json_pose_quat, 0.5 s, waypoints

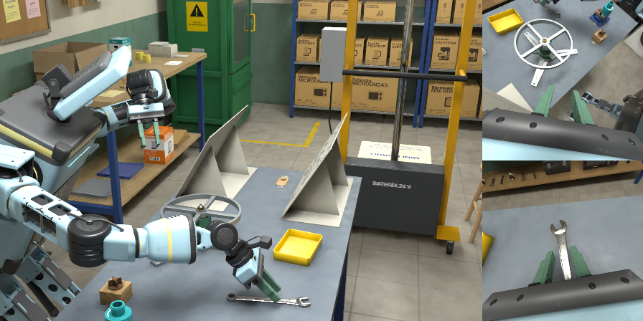R 776 -315 30, 65 1 -76, 2 -100 0, 32. L 360 112 269, 25 -52 -82, -90 -43 0, 34. Base. Camera 816 -1514 847, -10 93 -36, 99 10 0
{"right": {"position": [0.776, -0.315, 0.030], "rotation": [0.004, -0.938, -0.008, -0.347], "gripper": 0.032}, "left": {"position": [0.360, 0.112, 0.269], "rotation": [0.160, 0.807, -0.508, 0.257], "gripper": 0.034}, "base": [0.000, 0.000, 0.000]}

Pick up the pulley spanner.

{"right": {"position": [0.776, -0.316, 0.017], "rotation": [0.004, -0.938, -0.008, -0.348]}, "left": {"rotation": [0.160, 0.806, -0.509, 0.255]}}
